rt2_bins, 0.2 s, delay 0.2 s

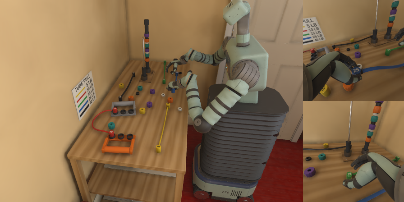R 476 -250 109, 38 46 -80, 77 -64 0, 42, tips 13 12 104, 18 67 106, 3 67 106. L 432 -42 86, 2 -59 -81, -100 -3 -1, 18, tips 13 -23 104, 19 -54 105, 3 -54 105. Base. Camera 365 1165 773, 15 -82 -55, -99 -17 -1

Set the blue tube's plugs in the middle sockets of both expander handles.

0 128 123 127 131 135 134 120 128 128 128 128 128 128 128 128 128 128 155 130 128 128 128 245 128 128 128 128 128 128 128 128 128 128 128 128
